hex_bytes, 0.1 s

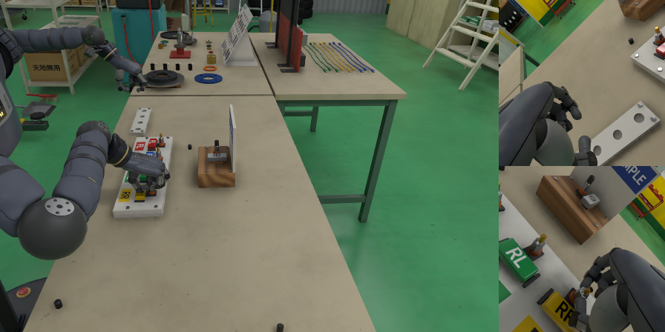R -234 583 807, 5 100 3, 91 -6 41, 3, tips 18 33 106, 18 59 108, 6 45 62, -10 43 56, -22 42 51. L -400 498 1286, 6 100 0, -100 5 2, 14, tips 17 -27 106, 18 -67 108, 7 -44 74, -10 -40 66, -21 -39 60. Base. Camera 621, 2 52 85, 100 -3 0

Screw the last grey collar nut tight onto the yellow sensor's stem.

7F68017FC80A7F88DCFFF800800800800800800800800800800800800800800800800800800800800800DC2800800800800800800800800800800800800800800800800800800
